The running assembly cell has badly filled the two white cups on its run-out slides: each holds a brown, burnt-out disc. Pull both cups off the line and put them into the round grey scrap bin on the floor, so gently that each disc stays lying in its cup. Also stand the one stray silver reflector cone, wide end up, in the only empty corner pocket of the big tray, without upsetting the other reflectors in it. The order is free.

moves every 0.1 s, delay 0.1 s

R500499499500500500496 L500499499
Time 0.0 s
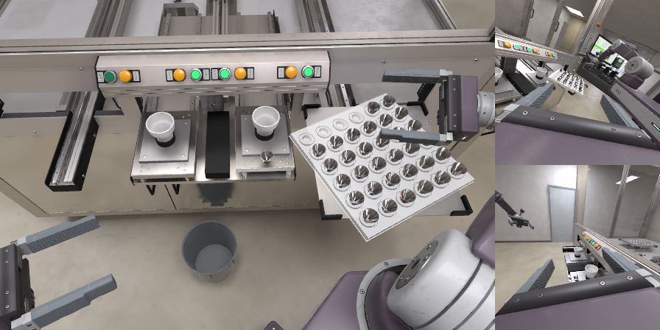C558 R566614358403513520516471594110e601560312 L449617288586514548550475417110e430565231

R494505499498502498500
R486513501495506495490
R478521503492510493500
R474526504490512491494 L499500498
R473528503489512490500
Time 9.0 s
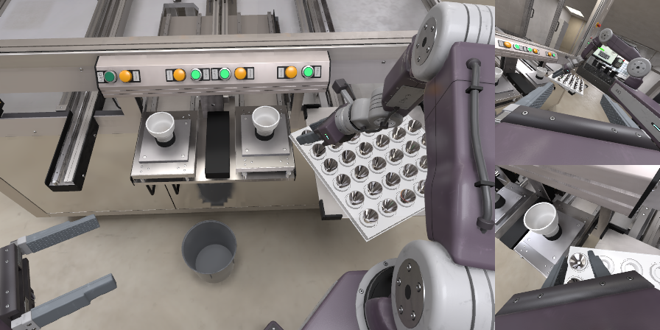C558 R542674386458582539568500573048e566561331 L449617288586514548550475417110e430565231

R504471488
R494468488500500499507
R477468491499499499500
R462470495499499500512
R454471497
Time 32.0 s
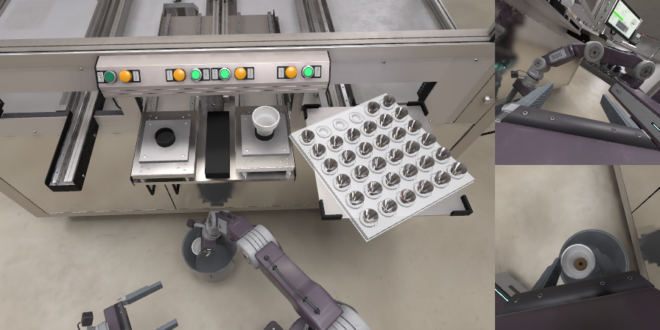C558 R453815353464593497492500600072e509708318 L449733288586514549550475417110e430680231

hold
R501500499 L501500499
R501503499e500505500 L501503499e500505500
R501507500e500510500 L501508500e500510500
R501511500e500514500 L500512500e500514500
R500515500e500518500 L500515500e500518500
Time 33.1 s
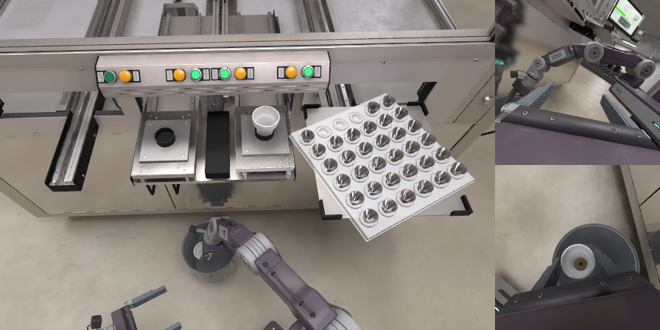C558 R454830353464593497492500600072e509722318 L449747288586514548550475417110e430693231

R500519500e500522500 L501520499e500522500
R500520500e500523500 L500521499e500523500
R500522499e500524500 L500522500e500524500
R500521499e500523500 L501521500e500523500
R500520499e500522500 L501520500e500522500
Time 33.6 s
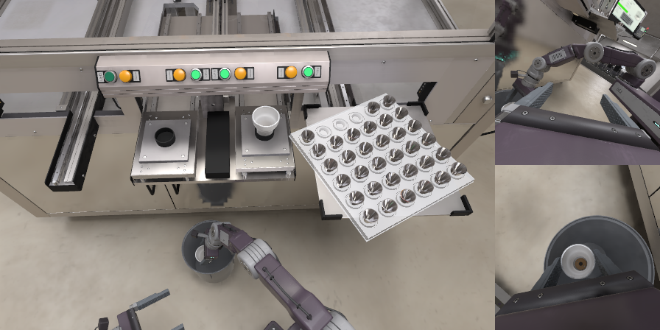C558 R454841353464593497492500600072e509734318 L449759288586514548550475417110e430705231

R501520500e500523500 L500521499e500522500
R501520500e501523500 L500520499e500522500
R501519500e500522500 L501519499e500521500
R500518499e500521500 L501519500e500521500
R500517499e500519500 L500517500e500519500
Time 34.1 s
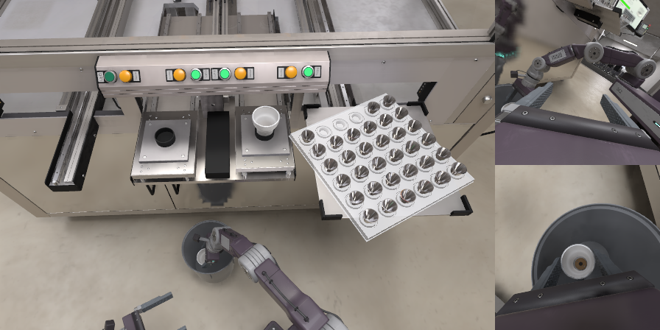C558 R454851353464593497492500600072e509746318 L449769288586514548550475417110e430716231

R500517500e500519500 L500517500e500519500
R501517500e500519500 L501518499e500520500
R501518500e500520500 L501519499e500520500
R500517500e500520500 L500518500e500520500
R500517499e500520500 L500517500e500520500
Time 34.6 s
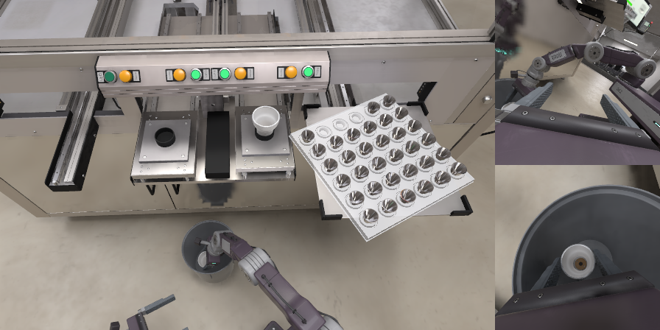C558 R454862353464593497492500600072e509755318 L449780288586514548550475417110e430726231

R500517499e500519500 L501517500e500519500
R500518500e500520500 L501518499e500520500
R501520500e500522500 L500520499e500522500
R501519500e500521500 L500519500e500521500
R500518500e500521500 L501519500e500521500
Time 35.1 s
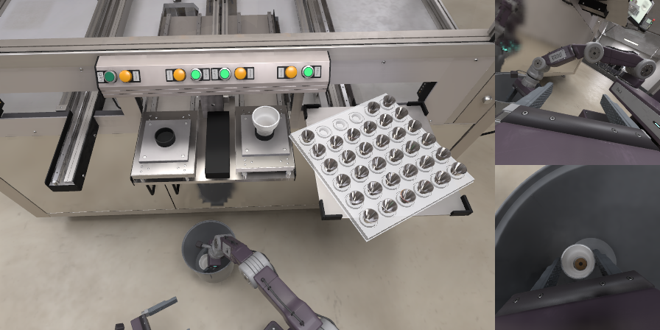C558 R454871353464593497492500600072e509766318 L449789288586514548550475417110e430736231

R500519500e500521500 L501520500e500521500
R500521499e500523500 L500521499e500523500
R500520499e500521500 L500520499e500522500
R500516500e500517501 L500517500e500519500
R500512500e499513501 L501512500e501515500
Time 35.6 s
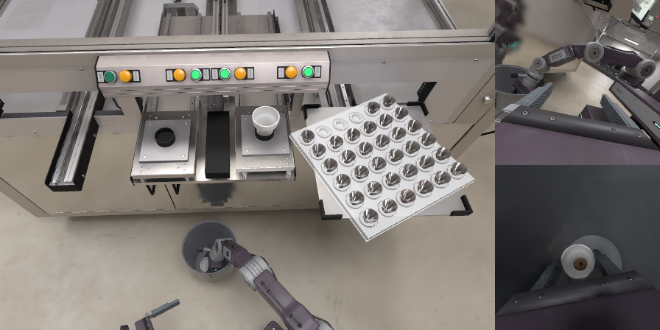C558 R454882353464593497492500600072e509777318 L449800288586514548550475417110e430747231

R501508500 L501508500
hold
L500501499
hold
R500500499
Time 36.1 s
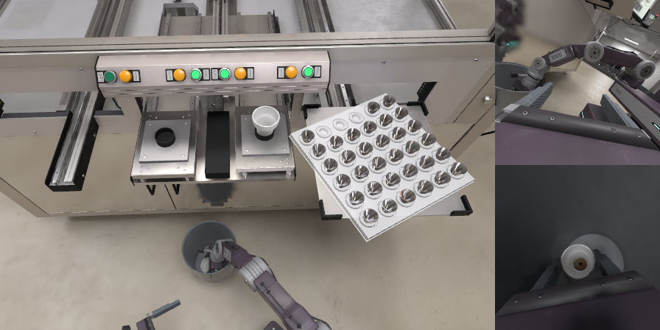C558 R454886353464593497492500600072e509780318 L449804288586514548550475417110e430751231

hold
hold
R500506500
R501512501
R501513501
R500510500
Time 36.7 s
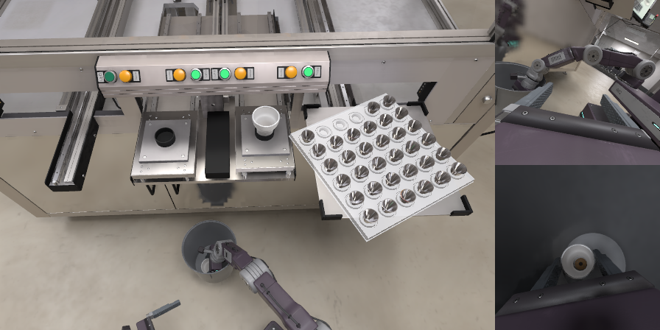C558 R454889353464593497492500600072e509784318 L449804288586514548550475417110e430752231

R500505500
R500502500500500500513
hold
hold
hold
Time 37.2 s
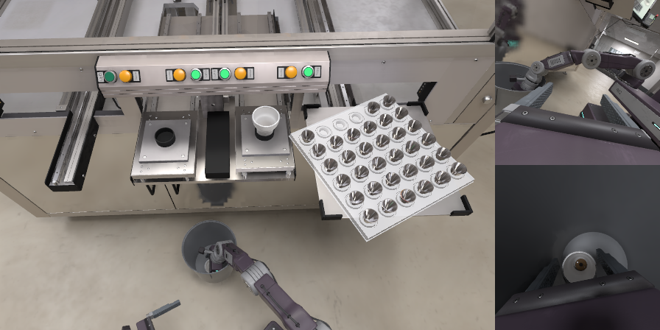C558 R454892353464593497492500600085e510789317 L449804288586514548550475417110e430752231

hold
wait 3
R501497500 L501497500
R501493500 L501494500
R500489499e499488501 L500490500e500492500
R500485499e500487500 L500486499e499488500
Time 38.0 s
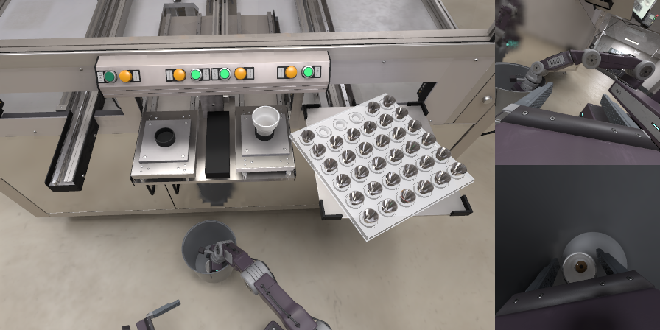C558 R454891354464593497492500600085e510787317 L449803288586514549550475417110e430751231

R500481500e501484499 L500482499e499483500
R501479500e500480500 L501479500e500481500
R501475499e499474501 L501475500e501478500
R500474500e499474501 L501474500e501477500
R500478500e500480500 L500479499e500481500
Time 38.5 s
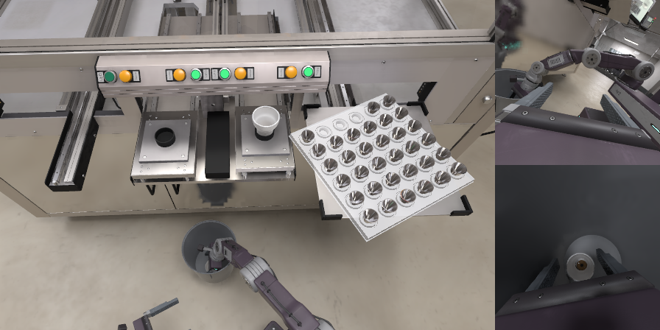C558 R454881353464593497492500600085e509776318 L449793288586514548550475417110e430741231

R501482499e500483500 L500482499e499484500
R501482499e500483500 L500482500e499484500
R500481500e500484499 L500481500e500483501
R500480499e500482500 L501480500e500482500
R500482499e500483500 L501482499e500483500
